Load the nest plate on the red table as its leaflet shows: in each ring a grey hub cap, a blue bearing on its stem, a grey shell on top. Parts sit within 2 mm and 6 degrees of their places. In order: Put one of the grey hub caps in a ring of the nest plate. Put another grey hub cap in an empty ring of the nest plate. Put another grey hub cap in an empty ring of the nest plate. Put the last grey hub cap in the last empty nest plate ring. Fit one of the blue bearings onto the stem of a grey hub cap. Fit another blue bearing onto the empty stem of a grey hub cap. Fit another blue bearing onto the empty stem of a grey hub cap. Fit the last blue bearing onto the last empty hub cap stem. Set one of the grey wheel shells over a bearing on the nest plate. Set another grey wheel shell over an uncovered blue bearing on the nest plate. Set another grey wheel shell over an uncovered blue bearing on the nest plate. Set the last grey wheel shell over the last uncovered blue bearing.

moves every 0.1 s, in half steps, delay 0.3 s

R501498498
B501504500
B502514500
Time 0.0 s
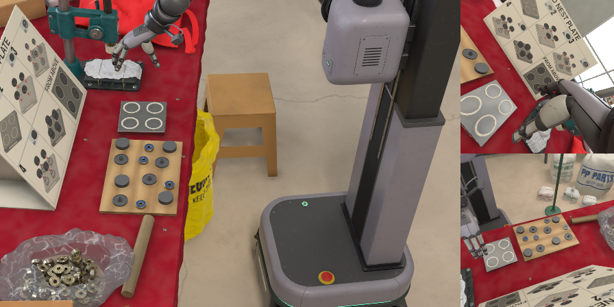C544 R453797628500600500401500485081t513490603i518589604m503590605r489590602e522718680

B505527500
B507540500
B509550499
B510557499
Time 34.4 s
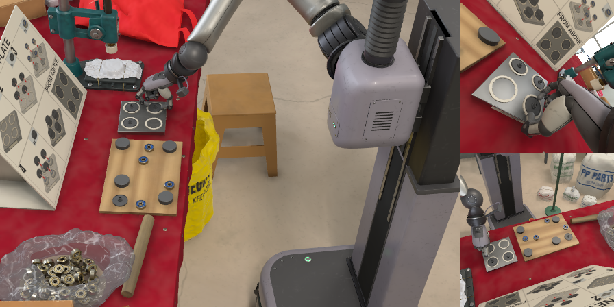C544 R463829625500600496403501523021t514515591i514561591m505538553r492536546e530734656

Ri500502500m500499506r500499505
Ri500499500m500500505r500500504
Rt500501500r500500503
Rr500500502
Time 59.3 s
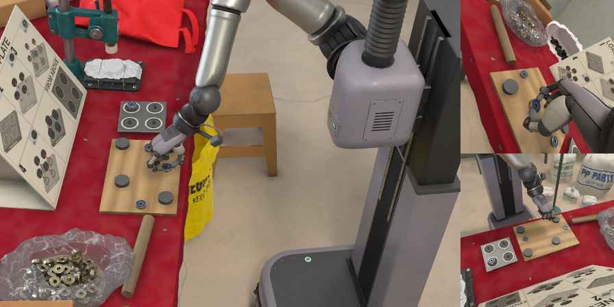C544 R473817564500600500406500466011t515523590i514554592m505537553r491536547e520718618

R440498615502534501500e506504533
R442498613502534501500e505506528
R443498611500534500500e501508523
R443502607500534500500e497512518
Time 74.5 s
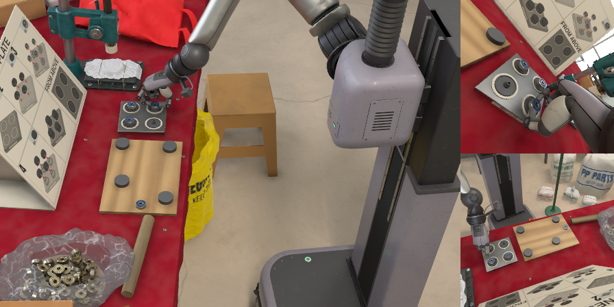C544 R463828625498600501401498514012t515522590i514556592m505537553r491537547e528728649

Rt499498500m500500505
Rm500500505r500499504
Rm500500505r500499504
Rm500500504r500499504
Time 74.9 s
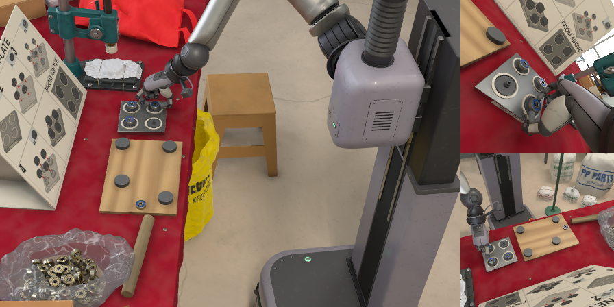C544 R463828626498600501401498514019t514517590i514561592m505537556r491536549e528728650

Rm500500503
Rm500500502r500499502
hold
Rr500499501
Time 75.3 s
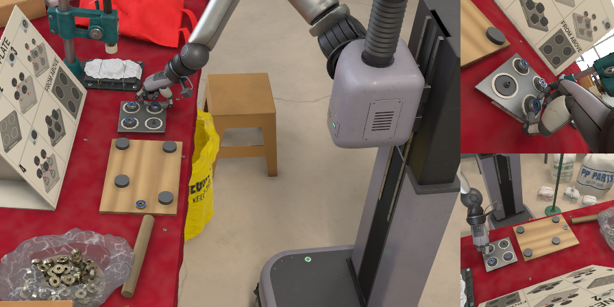C544 R463828626498600501401498514019t514517590i514561592m505537561r491535554e528728650

R501490498
R501476498e512486501
R501454491
R502434477
R500430448500498500500
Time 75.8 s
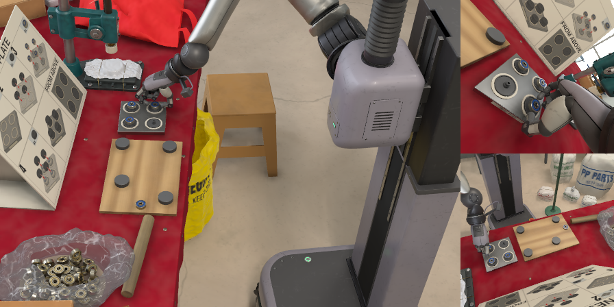C544 R463827626498600501401498514019t514517590i514561592m505537562r491534555e528727649

R498446413
R498470386
R498488371500498497500e464488423
R498496368
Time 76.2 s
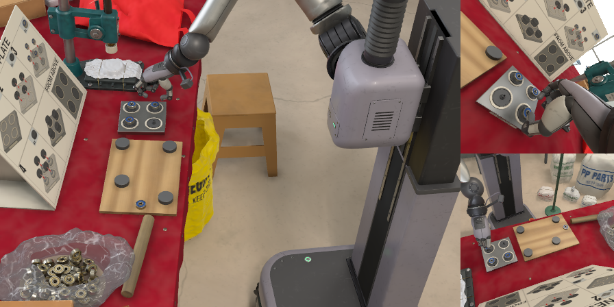C544 R463816616498600501401497514019t514517590i514561592m505537562r491534555e530718642

R498498366
R499498367498498499500
R499498364
R500498365
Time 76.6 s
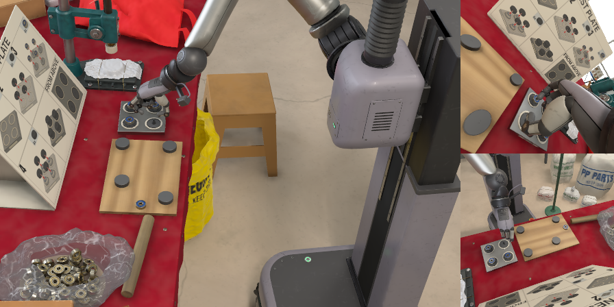C544 R462815593499600501401499513019t514517590i514561592m505537562r491534555e524716628

R498498366
R498498366498498499500
R499498367
R498502368
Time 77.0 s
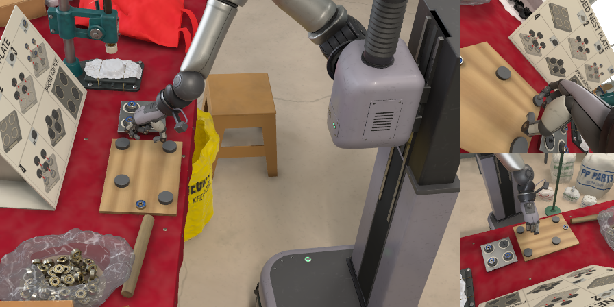C544 R462815573499600501401499512019t514517590i514561592m505537562r491534555e519718612

R498510371
R499524394498498499500
R501540430
R501544464499498502500
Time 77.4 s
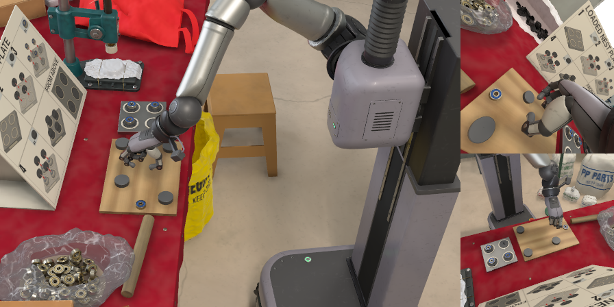C544 R461816548500600500401500512019t514517590i514561592m505537562r491534555e517723597

R500536486
R501520496
hold
hold
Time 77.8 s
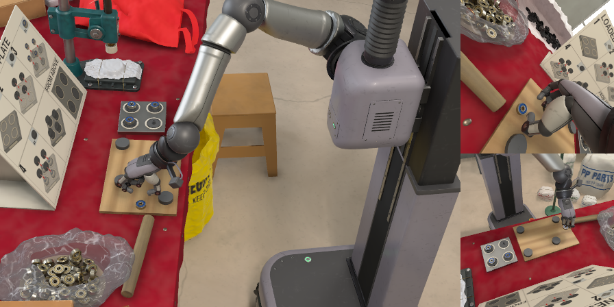C544 R461822541500600500401500511019t514517590i514561592m505537562r491534555e515730589

hold
R502514501
R503528500501500498500
R503538500
R503536500
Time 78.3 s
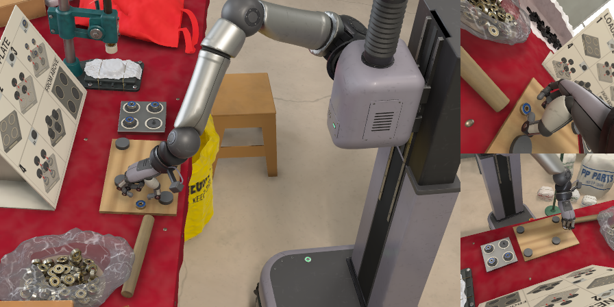C544 R461824541500600500401500511019t514517590i514561592m505537562r491534555e515731589

R502522501
hold
hold
Rt500504500i500495500
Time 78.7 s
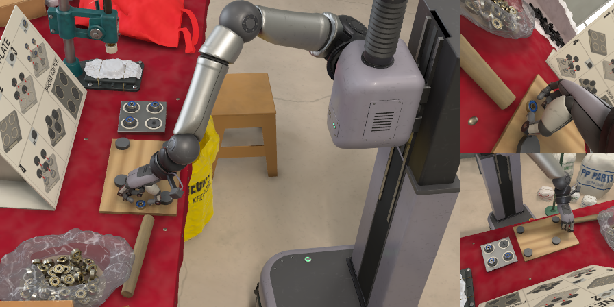C544 R461830541501600500401501511019t514517590i514561592m505537562r491534555e513735587

R501500498t501505500i501495500
Ri501495500
Ri501495500
Rt500502500i501495500
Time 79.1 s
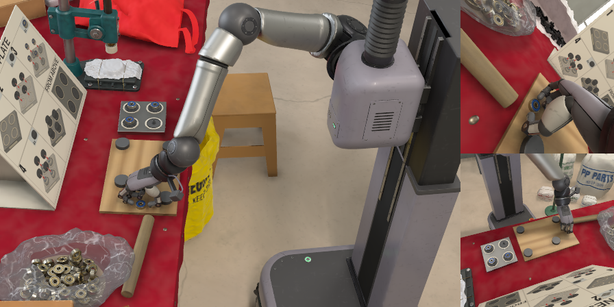C544 R461830541500600500401500511015t514520590i514558592m505537562r491534555e513735587

Rt499499499i500499499
Rt499502499i500497498m500500498r500500499
Rt500505498i500495497m500500497r500500497
hold
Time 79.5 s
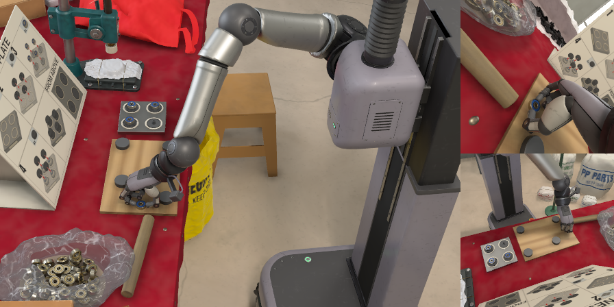C544 R461830541500600500401500511012t515521591i515554592m505537562r491534555e513735587

Rt501506498i501493498m500500497
Rm500500497r500500498
Rr500500498
Rm500500497r500500498
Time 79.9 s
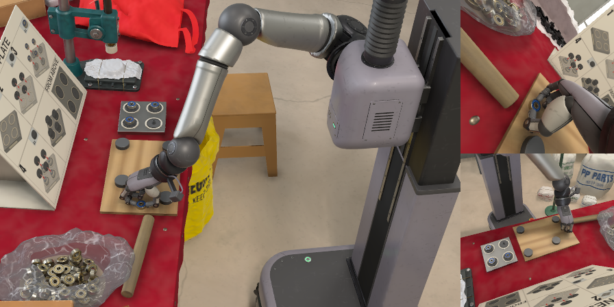C544 R461830541500600500401500511011t514522590i515554591m505537559r491534553e513736587

hold
Rm500500498r500501498
R502492501m500500498
R502478501
R502456504m500501498r500501498
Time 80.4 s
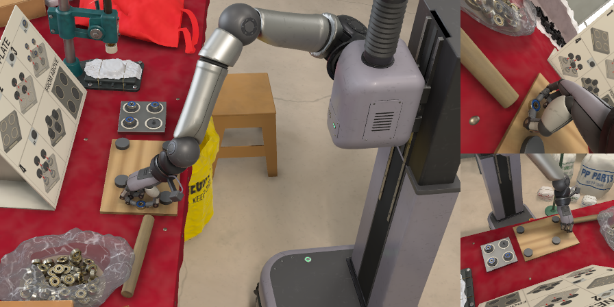C544 R461830541500600500401500511010t515523590i515554592m505537555r491534550e513735587

R501432508
R501424533500502500500
R504434567500504500500
R504456598500508500500
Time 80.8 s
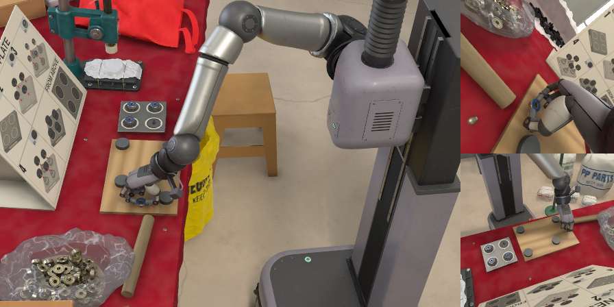C544 R461824542500600500401500511011t515523590i514554592m505538553r491535548e514731589

R505476617500510500500
R505490624500512500500
R507496625500512500500
R507498625500512500500
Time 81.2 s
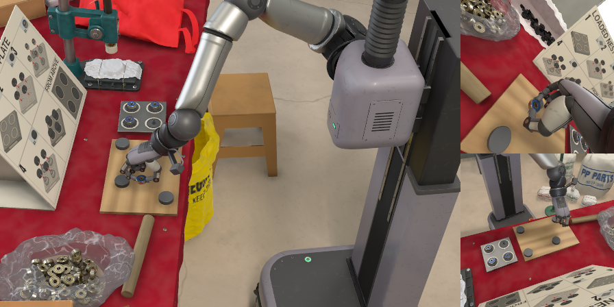C544 R462816556500600500401500514011t515523590i514554592m505538553r491535547e517722600

R507500625500512500500
R507500625501512498500
R507500625501512498500
R505500624501512498500
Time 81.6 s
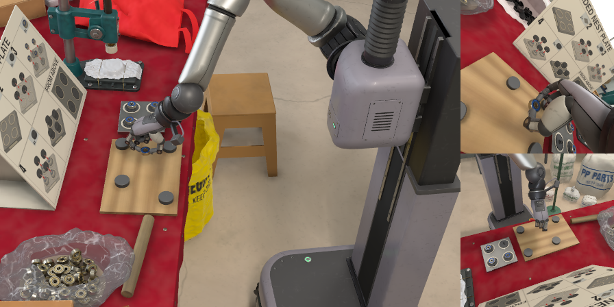C544 R462815575500600500402500521011t515523590i514554592m505538553r491535547e520717614

R506502619500510500500
R505510604502508501500
R504522577
R504528547
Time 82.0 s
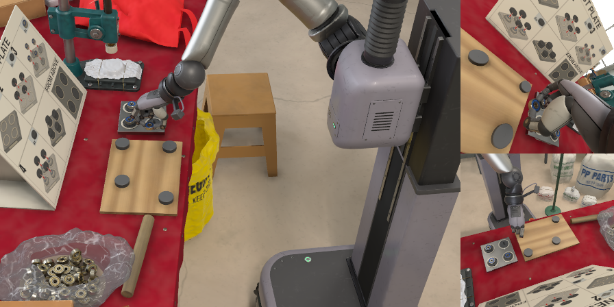C544 R463815597501600500404501527011t515523590i514554592m505538553r491535547e524716627

R502526521
R503518507
hold
hold
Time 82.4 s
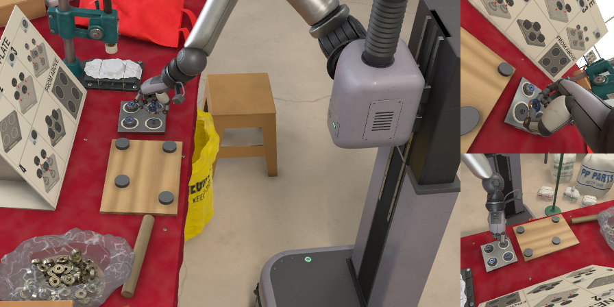C544 R463819610500600500405500530011t515523590i514554592m505538553r491535547e524718634

hold
R498508499498500489500
R497518500493500478500
R496524499491500471500e482510480
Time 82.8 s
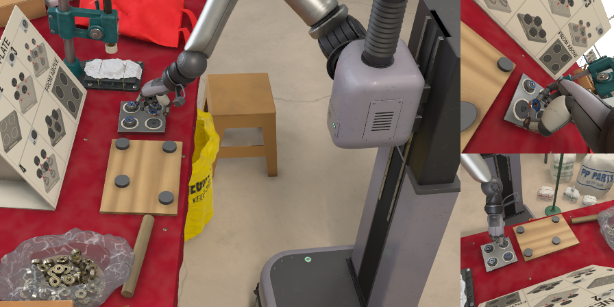C544 R464821610500600500405500530011t515523590i514554592m505538553r491535547e524719634

R494524498491500471500
R497520498492500480500
R500514497
R505506496
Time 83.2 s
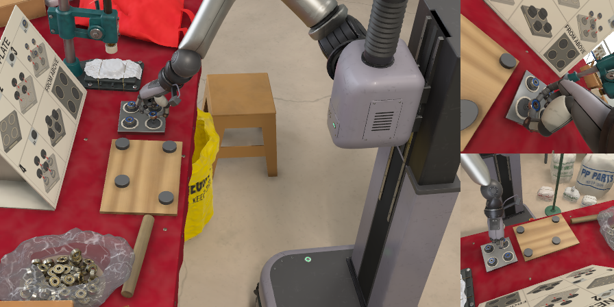C544 R463825611515599496406515530011t515523590i514554592m505538553r491535547e521720631

R505502496502500501500
R507500497505500511500
R507502497509500521500
R507502497509500526500e499494487
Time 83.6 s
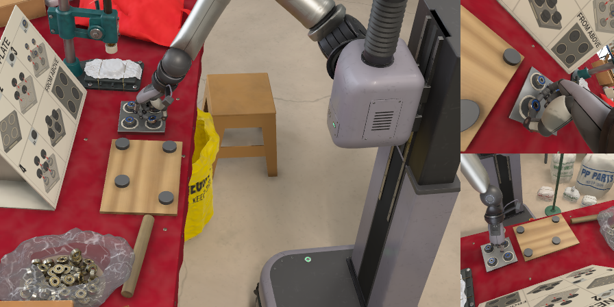C544 R464827610519598494407520529011t515523590i514554592m505538553r491535547e520722631

R504502498507500525500
R502502497505500521500
R502504497504500515500
R501502498
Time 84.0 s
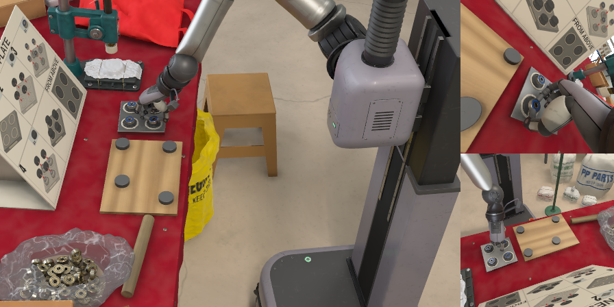C544 R464827610506600499405506530011t515523590i514555592m505538553r491535547e520721629

hold
hold
hold
Rt500502499i501496498
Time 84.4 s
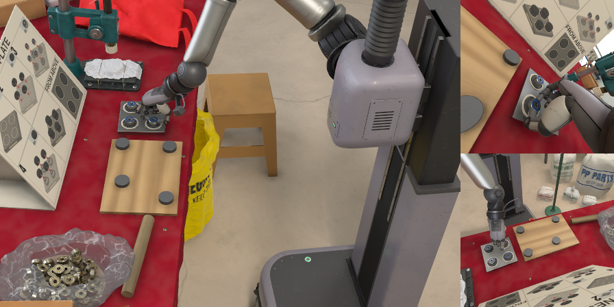C544 R464828610500600501405499530011t515523590i514555592m505538553r491535547e520723631

Rt500500501i500499500
Rt500498500i500501500
Rt500497500i500503500
Rt499496500i499504500
Rt499495500i499506500m500499502r500499502
Rt499498500i499504500m500499506r500499504
Rm500498506r500499505
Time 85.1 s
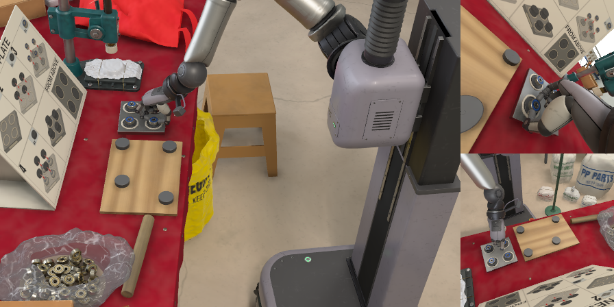C544 R464828610500600501405500530015t515520591i514557592m505538553r491535547e520723631

Rm500499506r500499505
Rm500500504r500500504
Rm500501503r500500503
hold
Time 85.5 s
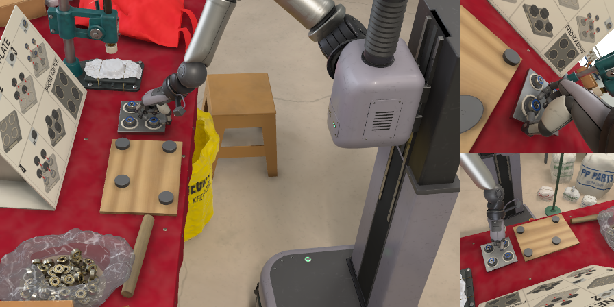C544 R464828610500600501405500530018t514518591i514561592m505536559r491534552e520723631

hold
R501486498i500500499
R501470496
R506450487
R514438473500498500500t499496500i499504500
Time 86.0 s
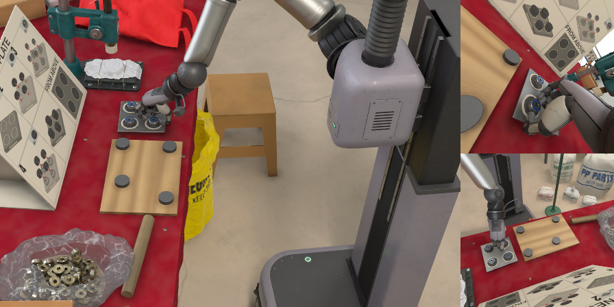C544 R464828610500600501405500530019t514518591i514561592m505537562r491534555e520722631

R527446448500488500500t499494500i499505500
R540462423500476500500
R549484407498470499500
R549502407498470499500i500501500
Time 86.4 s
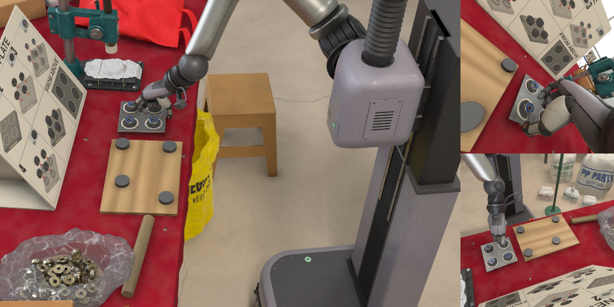C544 R466818605500600501404500526025t513514591i513565591m505537562r491534555e524715628

R538520429498478499500
R525532454
R512532477
R504526491
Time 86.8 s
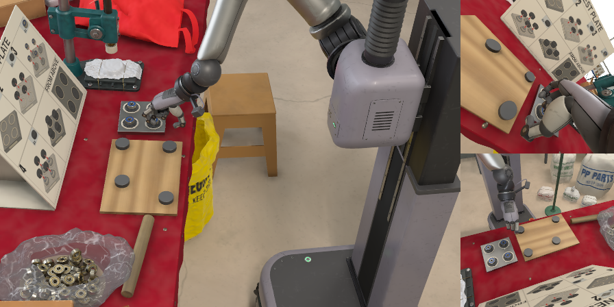C544 R474819591500600500401500511027t513512591i513566591m505537562r491534555e524713623

R502514497
hold
hold
hold
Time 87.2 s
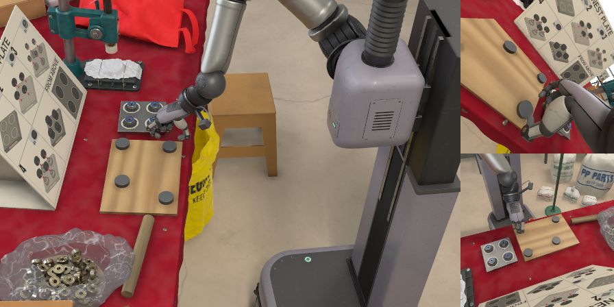C544 R475823589500600500401500510027t513512591i513566591m505537562r491534555e521717623

R503514500
R503526500502500501500
R503534500
R501532498
R501522498
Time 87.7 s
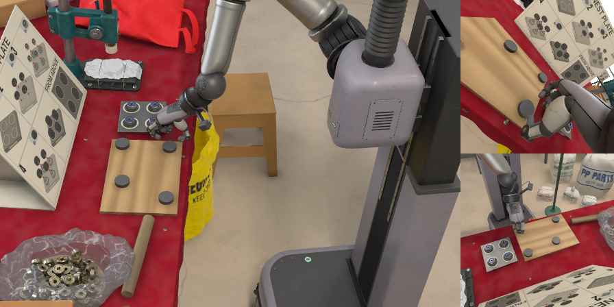C544 R475825589500600500401500510027t513512591i513567591m505537562r491534555e520719623

hold
hold
Rt501504500i501496500
Rt501505500i501495500
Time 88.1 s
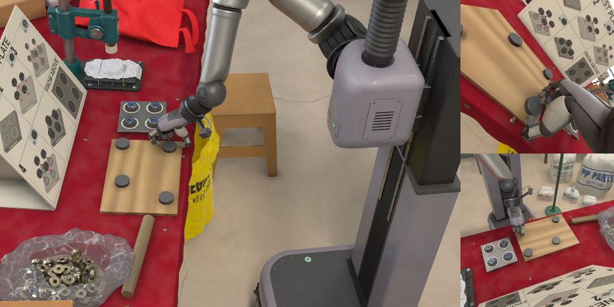C544 R475830589500600500401500510027t513512591i513567591m505537562r491534555e517722622

hold
Ri500495500
Ri500495500
Rt500498500i500499500
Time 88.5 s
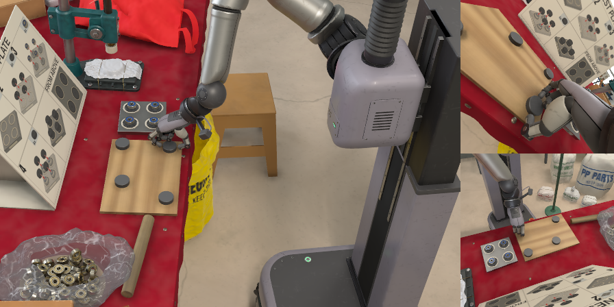C544 R475830589500600500401500510021t514516591i514562591m505537562r491534555e517723622

Rt500502499i501498499m500500499r500500499
Rt500505499i501496498m500500497r500500497
hold
Rt500507498i500493498m500500497
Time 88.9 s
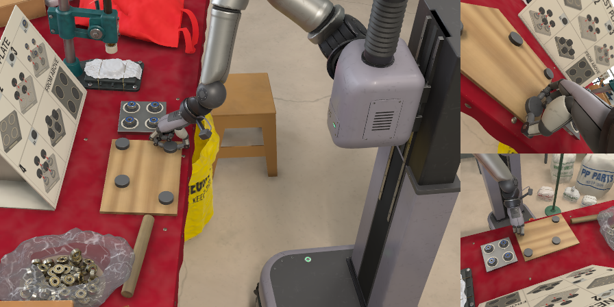C544 R475830589500600500401500510021t514515591i514560592m505537562r491534555e517723622

Rm500500497r500500498
Rr500500498
Ri501493498m500500497r500500498
Rr500500498
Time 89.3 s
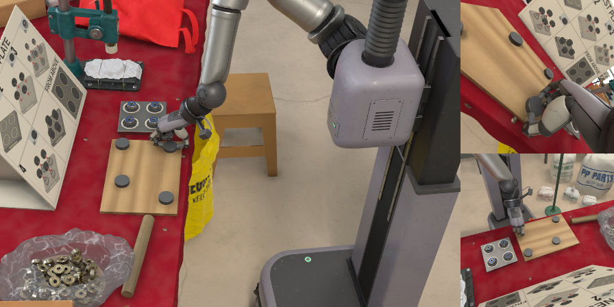C544 R475830589500600500401500510019t514517590i514560591m505537558r491534552e517723622

hold
R501490498m500500498r500501498
R501474498
R497452505
R486428517m500501499r500501499e545446510
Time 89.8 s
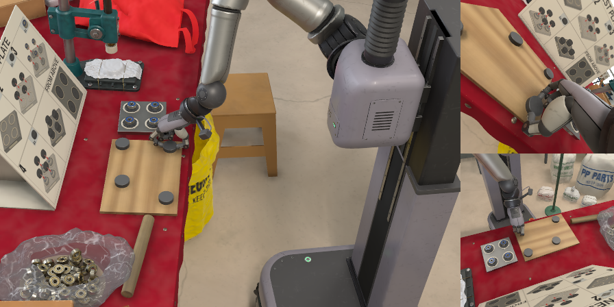C544 R475830589500600500401500510018t514518590i514560591m505537555r491534549e517722622

R468426541500504500500e548450519
R447444571500508500500
R430468595500510500500
R419486607500512500500
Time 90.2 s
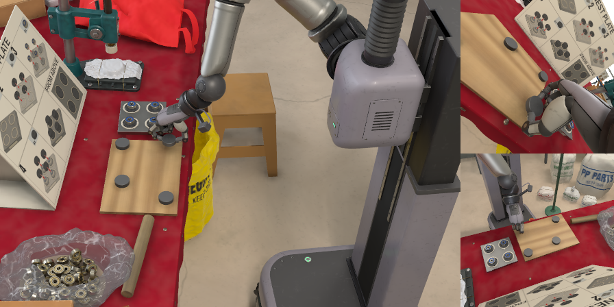C544 R473820592500600500401500511019t514518590i514560591m505538553r491536548e523715624

R419494610502512501500
R421498608502512501500e484518501
R430504595502510501500e478524497
R444512575e475528497
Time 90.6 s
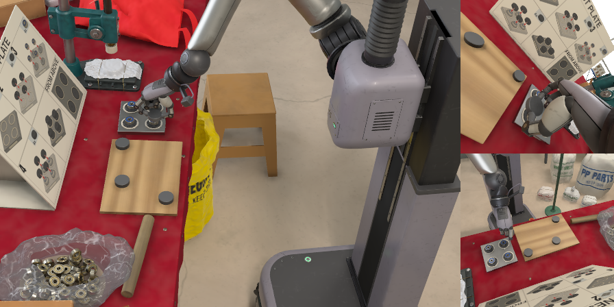C544 R460816609500600500401500517019t514518590i514560591m505538553r491536548e525714627

R462518549502504501500e479528502
R481518526
R493512510
hold
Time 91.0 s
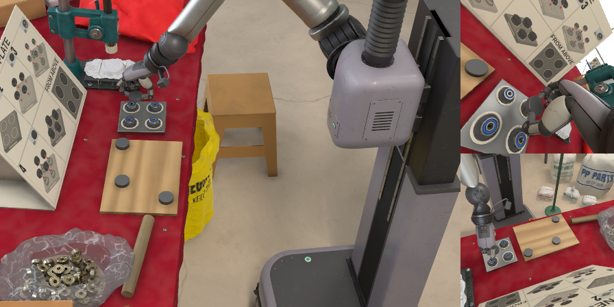C544 R450817623500600500402500521019t514518590i514560591m505538553r491536548e521718626

hold
hold
hold
R503508500492500501500
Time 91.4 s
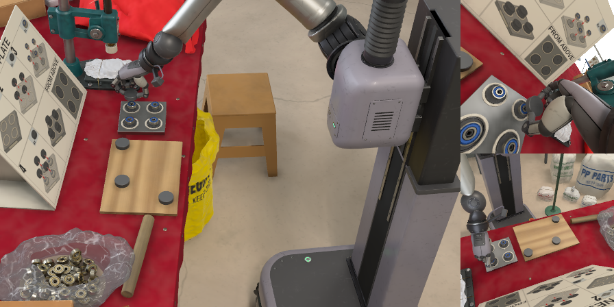C544 R448820625500600501402500522019t514518590i514560591m505538553r491536548e521720628

R503518502482500504500
R505524503475500504500
R502524504475500504500
R502520501482500504500
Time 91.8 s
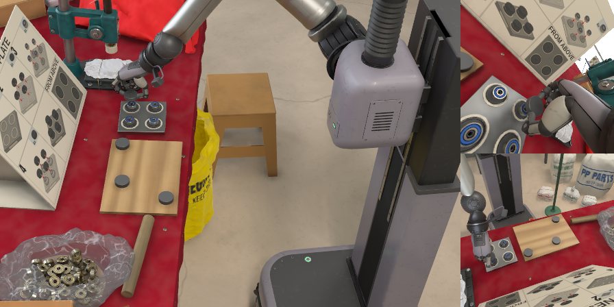C544 R448821625499600497402500522019t514518590i514560591m505538553r491536548e521722632

R501514498
R501508496
R500504493
R500502493506500499500
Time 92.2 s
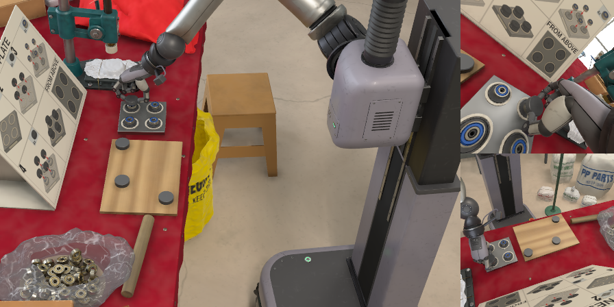C544 R448825625497599485402500522019t514518590i514560591m505538553r491536548e522728642

R501502496511500498500
R502502497518500496500
R502504497521500495500
R501504498518500496500
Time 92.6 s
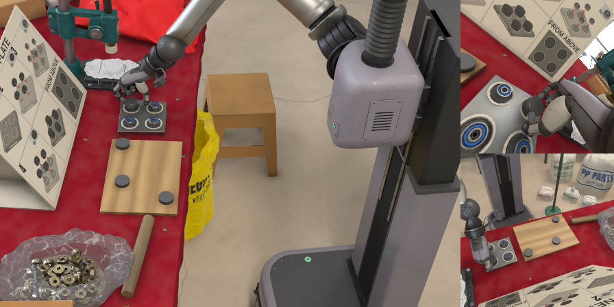C544 R448826624497599487402500522019t514518590i514560591m505538553r491536548e521728641

R501504498514500498500
R502502501508500499500
hold
hold
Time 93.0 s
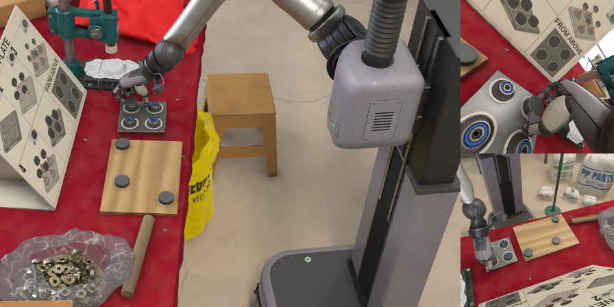C544 R448827625500600498402500522019t514518590i514560591m505538553r491536548e519726634

R501500498
hold
hold
hold
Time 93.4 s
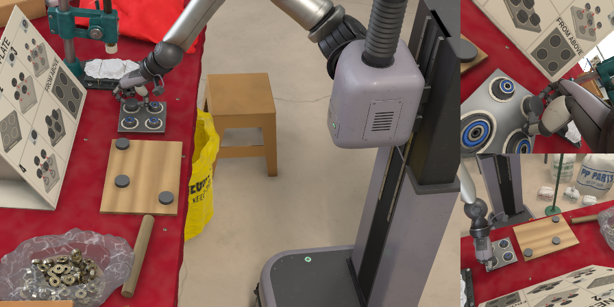C544 R448827625500600500402500522019t514518590i514560591m505538553r491536548e519726633

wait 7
Rt500503499i500496499
Rt500501500i500499500
Rt500498500i500501500
Rt500497500i500502500
Rt499496500i499503500
Rt498495500i499505500m500499502r500499502
Rt499497500m500499505r500499504
Rr500499505
Rt501500500m500500505r500499505
